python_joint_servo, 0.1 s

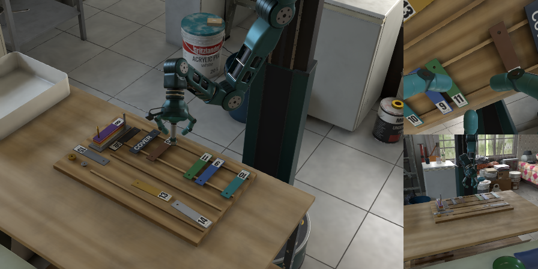R joints 36 21 116 37 -110 140, 433 -182 143, 0 0 -100, -90 -43 0, 51, tips 0 -34 138, 29 17 139, -29 17 138. Torso joints 720. Base. Camera 1661 518 1326, -69 -34 -64, -46 89 3
arm.servo_j([0.632, 0.363, 2.024, 0.648, -1.928, 2.442])
arm.gripper.move(0.051)
arm.move_thumb(0.000, -0.034, 0.138)
arm.move_index(0.029, 0.017, 0.139)
arm.move_middle(-0.029, 0.017, 0.138)
torso.move(0.720)
base.move(0.000, 0.000, 0.000)

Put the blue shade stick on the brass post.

arm.servo_j([0.513, 0.262, 2.125, 0.582, -1.879, 2.516])
arm.gripper.move(0.052)
arm.move_thumb(0.000, -0.034, 0.139)
arm.move_index(0.030, 0.017, 0.139)
arm.move_middle(-0.030, 0.017, 0.138)
